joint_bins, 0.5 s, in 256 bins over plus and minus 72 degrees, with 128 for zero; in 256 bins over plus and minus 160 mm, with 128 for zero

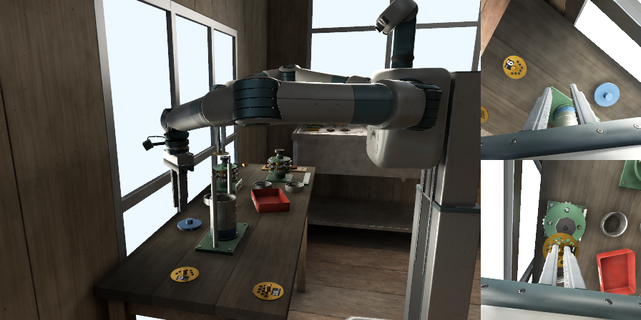R joints 105 39 -115 75 -75 78 -54, 719 -341 998, 0 -1 -100, -100 7 0, 11. L joints 95 33 -106 78 -83 78 -95, 713 238 945, 0 0 -100, 65 -76 0, 38. Torso joints 730. Base. Camera 354 1205 1323, 17 -96 -23, -98 -17 -1

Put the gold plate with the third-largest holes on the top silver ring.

127 112 131 136 128 126 151 0 123 146 123 136 122 119 119 76 129 128 128 128
